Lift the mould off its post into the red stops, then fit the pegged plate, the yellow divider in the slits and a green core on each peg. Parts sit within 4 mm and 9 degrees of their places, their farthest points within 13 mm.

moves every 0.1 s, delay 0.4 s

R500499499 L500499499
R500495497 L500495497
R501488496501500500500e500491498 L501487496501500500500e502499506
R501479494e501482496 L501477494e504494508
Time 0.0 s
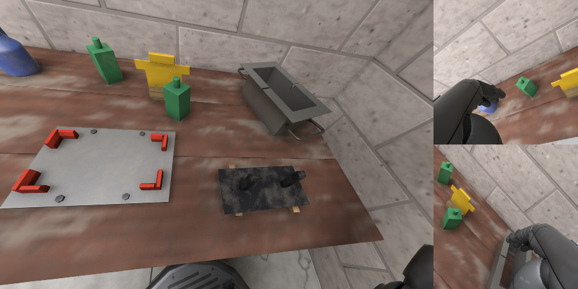C555 R533499296500600500466500594096t515488623i521606624m504606625r487607622l472604602e601502278 L443502304500600500534500406096t515512623i521394624m504394625r487393622l472396602e405497234

R501472494502500501500e501476496 L502470494502500500500e506488508
R500469495e498475499 L501468495e509484506
R500470498e497475499 L500471498e509483504
R499472500e497475499 L499473500e509481502
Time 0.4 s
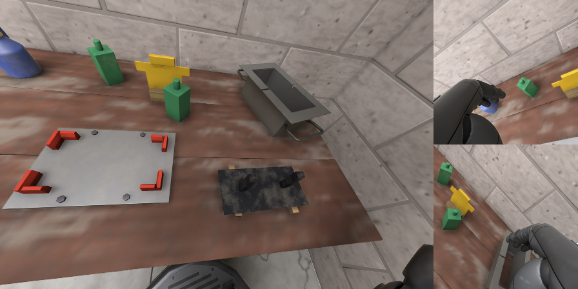C554 R533499296500600500466500594096t515488623i521606624m504606625r487607622l472604602e600503279 L443501304500600500534500406096t515512623i521394624m504394625r487393622l472396602e405499235

R499475500e498476498 L498475500e508481500
R499475499e498477498 L499476500e508480499
R499476499e498478498 L499477500e508481499
R499476500e498479498 L499477500e509482499
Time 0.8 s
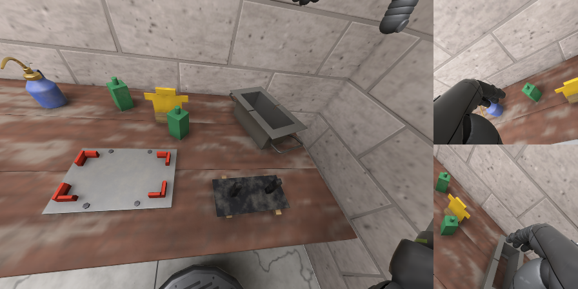C549 R530503305499600502465498594096t515488623i521606624m504606625r487607622l472604602e596509288 L439505312500600502535502406096t515512623i521394624m504394625r487393622l472396602e404509246

R499479501e498480498 L499479500e508483499
R499480501e499482498 L499481501e508485500
R499481502499500499500e498482499 L499482502499500500500e509486501
R498484502e500482498 L498485502e509489502
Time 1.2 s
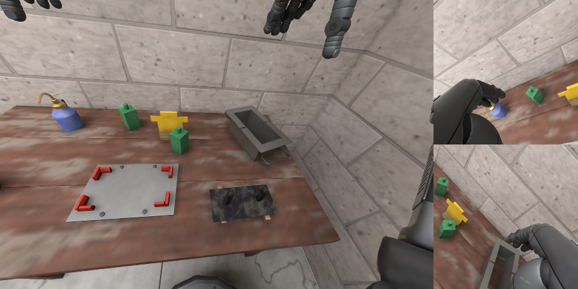C545 R525509314499600501464498593096t515488623i521606624m504606625r487607622l472604602e592515297 L435511321500600502536501407096t515512623i521394624m504394625r487393622l472396602e404516253

R498490502e501487498 L498492502499500500500e507496504
R498497501 L498499501e503503505
Le503507504
hold
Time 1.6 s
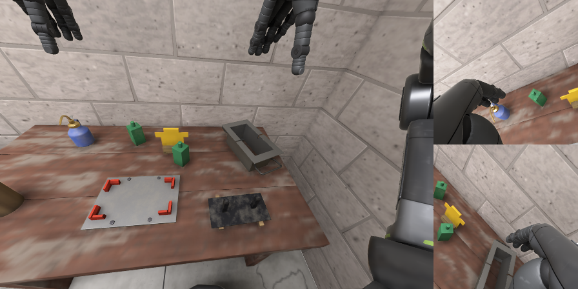C542 R522514323500600500464500593096t515488623i521606624m504606625r487607622l472604602e588520304 L431517329500600501536501407096t515512623i521394624m504394625r487393622l472396602e404523260

R500497498500500500500
hold
hold
B501500495
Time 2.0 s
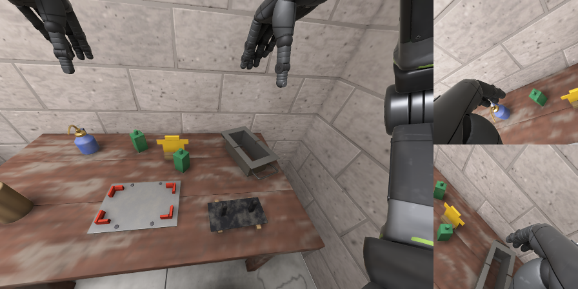C541 R520518327500600500464500593096t515488623i521606624m504606625r487607622l472604602e587522306 L429521333500600500537500407096t515512623i521394624m504394625r487393622l472396602e405527264

B504501484
B507502469
B510503456
B513503444
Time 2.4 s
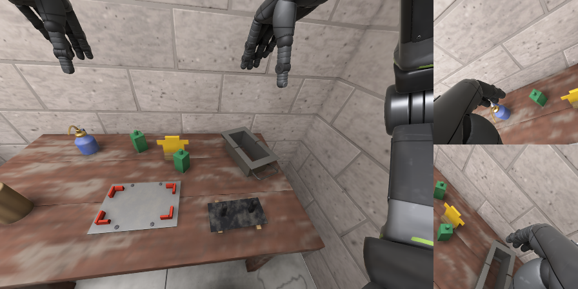C540 R520518327500600500464500593096t515488623i521606624m504606625r487607622l472604602e587522307 L430521333500600500537500407096t515512623i521394624m504394625r487393622l472396602e405528265

B516503435
B518504427
B518504424
B518504422
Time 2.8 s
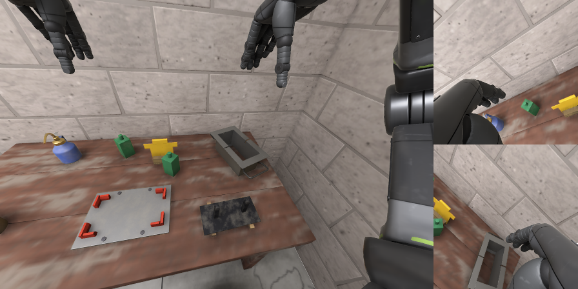C540 R520518327500600500464500593096t515488623i521606624m504606625r487607622l472604602e586522308 L429521333500600500537500407096t515512623i521394624m504394625r487393622l472396602e404528262

B518503424
B517504428
B516503434
B514503443
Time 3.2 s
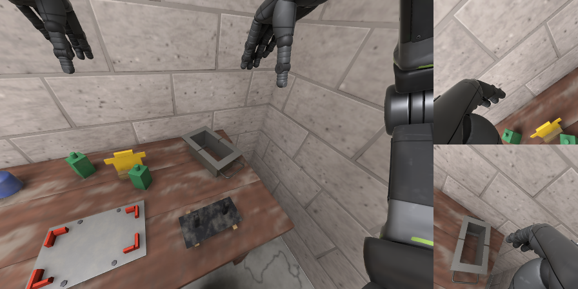C541 R520518327500600500464500593096t515488623i521606624m504606625r487607622l472604602e585522308 L430521333500600500537500407096t515512623i521394624m504394625r487393622l472396602e404528261

R499498498 B511502455
B507502467
B504501481
hold
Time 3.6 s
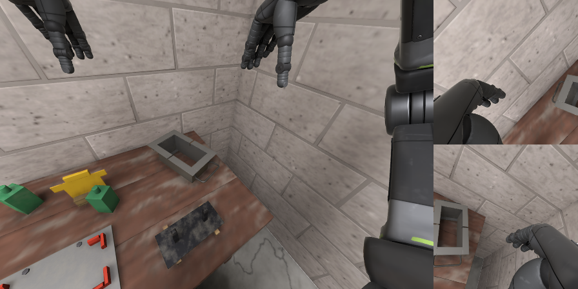C541 R520518327500600500464500593096t515488623i521606624m504606625r487607622l472604602e586522307 L430521333500600500536500407096t515512623i521394624m504394625r487393622l472396602e404527262

L499499498
hold
hold
hold
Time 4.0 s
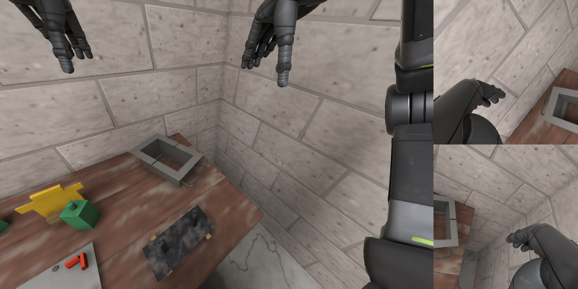C541 R520518327500600500464500593096t515488623i521606624m504606625r487607622l472604602e587522306 L430521332500600500537500407096t515512623i521394624m504394625r487393622l472396602e405527264

hold
hold
hold
Li499500500m500505500r500501500
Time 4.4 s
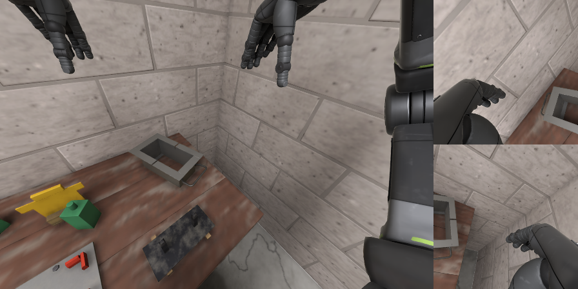C541 R520518327500600500464500593096t515488623i521606624m504606625r487607622l472604602e587522306 L430521333500600500537500407096t515512623i521394624m504394625r487393622l472396602e405528265

Li497500500m500529496r500518501l500505503
Li496500500m501554477r500547490l503533506
Li495500500m502554460r502563461l507560489
Lm502533455r503546449l507559460
Lm501511470r502521459l503532455
Lr501503482l501507468
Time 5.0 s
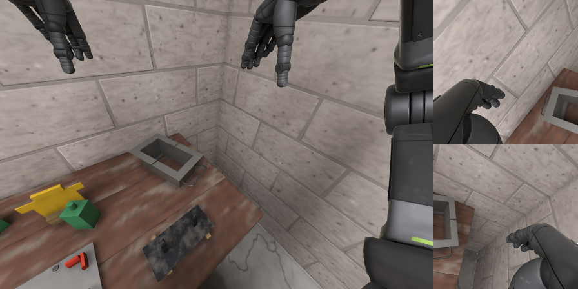C541 R520518327500600500464500593096t515488623i521606624m504606625r487607622l472604602e587522306 L430521333500600500537500407094t515512623i519394624m504412624r487403623l472398604e405528265

Lr500500496l500499491
Lr500499495l501499495
Lm500500499
Rm500498500
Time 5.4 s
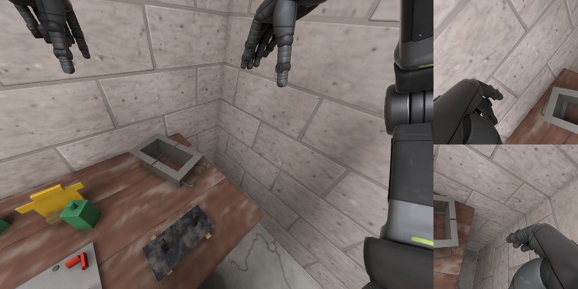C541 R520518327500600500464500593096t515488623i521606624m504606625r487607622l472604602e587522306 L430521333500600500537500407072t515512623i515395624m506456576r490460572l478462567e405528265

Ri498500500m500481499r500489501l500498501 Ll500500499
Ri496500500m500456485r500458494l502476507
Ri495500500m502444462r502436467l506446496
Rm502457456r503448447l507438468
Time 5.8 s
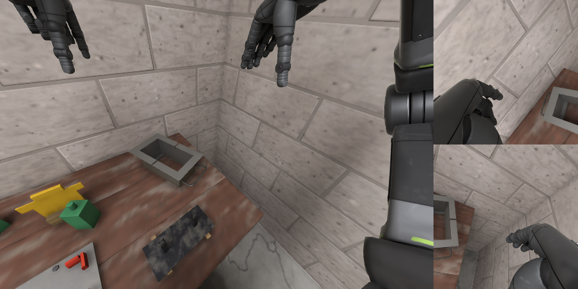C541 R520518327500600500464500593096t515488623i521606624m504606625r487607622l472604602e587522306 L430521333500600500537500407072t515512623i515395624m506456575r490460567l479461560e405528265

Ri498500500m502481467r502475453l504461454
Rr501496475l502487462
Rm500499493r500500493l500501484
Rm500500496r500500498l501500495
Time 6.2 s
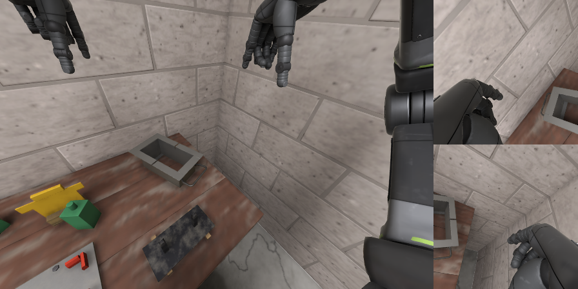C541 R520518327500600500464500593077t515488623i517605624m505554601r488552604l476565606e587522306 L430521333500600500537500407072t515512623i515395624m506456574r490460566l479461559e405528265

Rr500500498
Rl500500498
hold
Rl500500499
